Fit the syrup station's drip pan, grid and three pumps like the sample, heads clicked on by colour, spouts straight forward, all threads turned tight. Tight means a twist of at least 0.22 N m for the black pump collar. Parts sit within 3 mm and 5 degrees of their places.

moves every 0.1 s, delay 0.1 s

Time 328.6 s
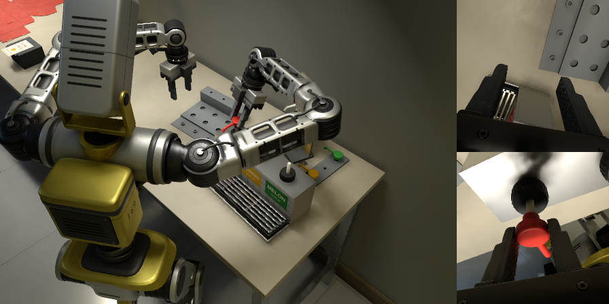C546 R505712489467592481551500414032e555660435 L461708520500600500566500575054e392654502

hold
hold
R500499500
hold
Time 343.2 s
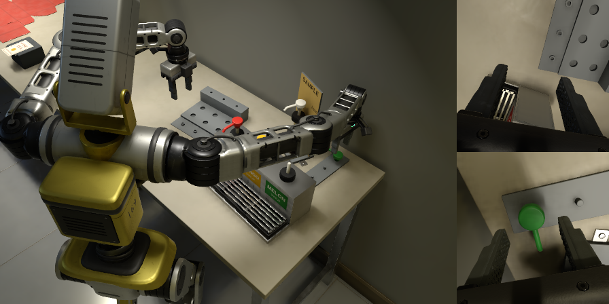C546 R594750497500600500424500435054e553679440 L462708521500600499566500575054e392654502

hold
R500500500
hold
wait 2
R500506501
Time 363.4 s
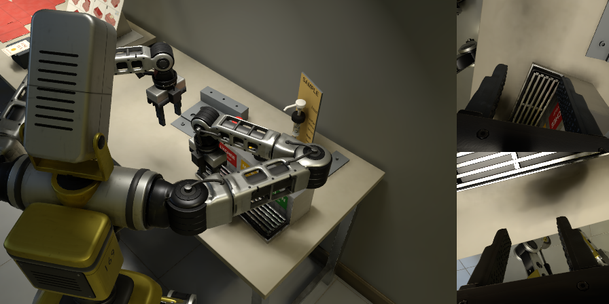C546 R485730449499600500565500424050e546675410 L455708489500600499566500575054e386654471

hold
hold
hold
hold
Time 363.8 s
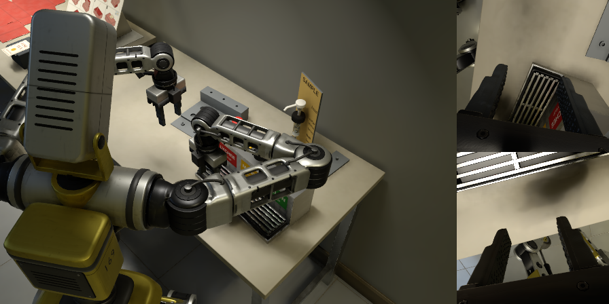C546 R485730449500600500565500424050e546675410 L455708489500600499566500575054e386654471

hold
hold
hold
hold
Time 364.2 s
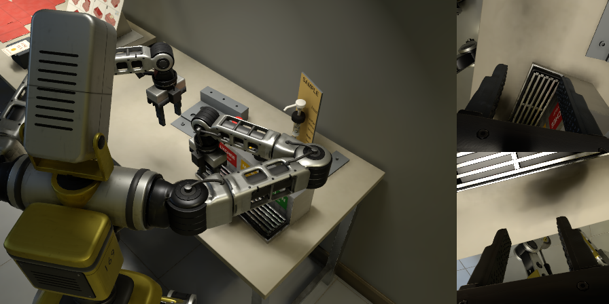C546 R485730449500600500565500424050e546675410 L455708489500600499566500575054e386654471

done
